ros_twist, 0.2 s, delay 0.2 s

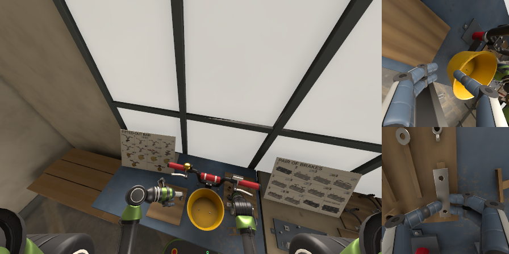R 344 -256 798, 0 0 -100, -97 25 -1, 11, tips 0 -14 129, 12 14 131, -12 14 131. L 328 80 962, 9 -38 -92, 23 -89 39, 30, tips 0 24 145, 12 -23 147, -12 -23 147. Base. Camera 113 0 1703, 72 1 -69, 1 -100 0

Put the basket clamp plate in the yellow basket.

right_twist: {linear: {x: 0.001, y: -0.001, z: 0.031}, angular: {x: 0.00, y: 0.00, z: 0.00}}
right_gripper: {position: 0.003}
right_thumb: {thumb_x: 0.000, thumb_y: 0.000, thumb_z: 0.000}
right_index: {index_x: 0.000, index_y: 0.000, index_z: 0.000}
right_middle: {middle_x: 0.000, middle_y: 0.000, middle_z: 0.000}
left_twist: {linear: {x: 0.000, y: 0.000, z: 0.000}, angular: {x: 0.00, y: 0.00, z: 0.00}}
left_gripper: {position: 0.030}
left_thumb: {thumb_x: 0.000, thumb_y: 0.000, thumb_z: 0.000}
left_index: {index_x: 0.000, index_y: 0.000, index_z: 0.000}
left_middle: {middle_x: 0.000, middle_y: 0.000, middle_z: 0.000}
cmd_vel: {linear: {x: 0.000, y: 0.000}, angular: {z: 0.00}}
